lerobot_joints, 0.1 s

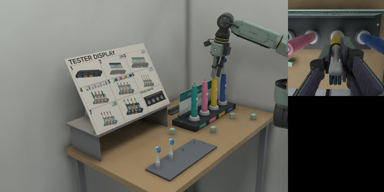R joints 82 109 -64 97 -70 102 23, 661 -224 1065, 17 2 -99, 0 -100 -2, 14. Torso joints 613. Base. Camera -83 1053 1442, 66 -69 -31, -73 -68 -4
{"j1.pos": 82.1, "j2.pos": 108.5, "j3.pos": -64.3, "j4.pos": 96.5, "j5.pos": -69.7, "j6.pos": 102.3, "j7.pos": 22.6, "grip.pos": 11, "t1.pos": 613.0, "forward.pos": 0.0, "left.pos": 0.0, "turn_left.pos": 0.0}

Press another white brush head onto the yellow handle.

{"j1.pos": 82.0, "j2.pos": 108.4, "j3.pos": -64.5, "j4.pos": 96.4, "j5.pos": -69.9, "j6.pos": 102.2, "j7.pos": 22.5, "grip.pos": 0, "t1.pos": 613.0, "forward.pos": 0.0, "left.pos": 0.0, "turn_left.pos": 0.0}
